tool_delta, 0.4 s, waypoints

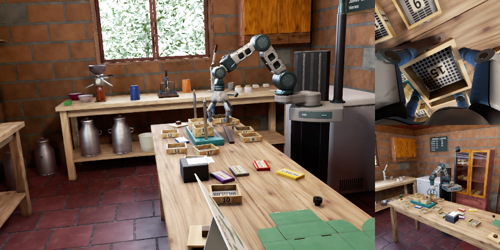R 172 415 1960, 0 100 0, -88 0 -48, 114, tips 0 -67 157, 68 0 158, 0 66 158, -66 0 158. Base. Camera 567, -1 22 97, 100 5 0

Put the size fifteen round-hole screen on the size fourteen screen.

R433563498500499504486t500516499i475500498m500475498r524500498 B500500500
